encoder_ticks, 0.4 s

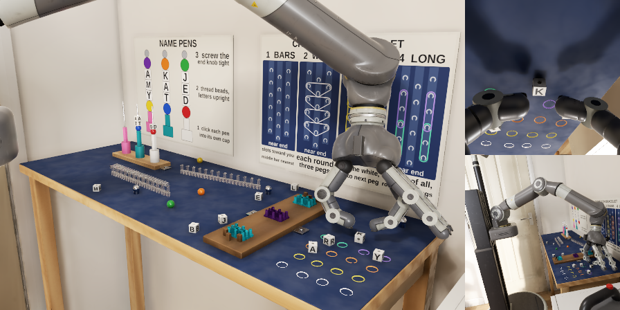R joints 29 65 -22 63 -16 73 21, 511 -496 27, -28 -12 -95, 12 -99 9, 24, tips 0 -25 158, 30 125 157, 0 23 160, -30 124 157. Torso joints 761. Base. Camera -156 -706 336, 78 57 -26, 59 -81 0
2383,2785,1794,2769,1867,2876,2282,24,0,-25,158,30,125,157,0,23,160,-30,124,157,761,0,0,2048

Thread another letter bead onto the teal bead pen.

2379,2782,1797,2781,1861,2855,2268,24,0,-25,158,30,125,157,0,22,160,-30,124,158,761,0,0,2048
